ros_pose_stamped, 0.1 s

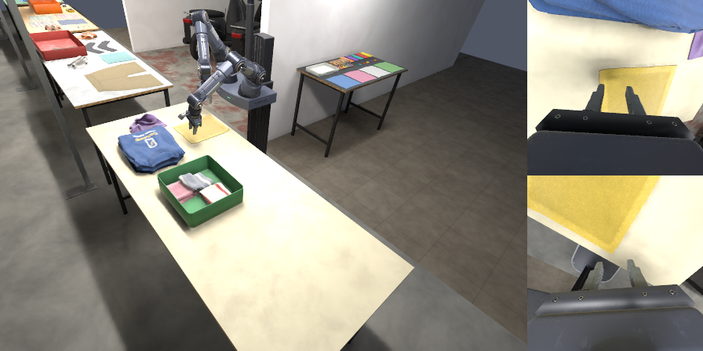R 340 26 120, 0 -1 -100, 62 -79 1, 44. L 588 277 97, 0 -29 -96, -1 -96 29, 39. Base. Camera 1264 1683 1045, -52 -56 -64, -77 63 8
right_pose: {position: {x: 0.3405, y: 0.0264, z: 0.1203}, orientation: {x: 0.945, y: 0.327, z: 0.000, w: 0.003}}
right_gripper: {position: 0.0438}
left_pose: {position: {x: 0.5882, y: 0.2772, z: 0.0966}, orientation: {x: 0.989, y: -0.005, z: 0.002, w: 0.146}}
left_gripper: {position: 0.0386}
base: {forward: 0.0000, left: 0.0000, turn_left: 0.000}

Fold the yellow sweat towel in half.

right_pose: {position: {x: 0.3406, y: 0.0266, z: 0.1203}, orientation: {x: 0.945, y: 0.327, z: 0.000, w: 0.002}}
left_pose: {position: {x: 0.5874, y: 0.2592, z: 0.1108}, orientation: {x: 0.996, y: -0.003, z: 0.001, w: 0.094}}
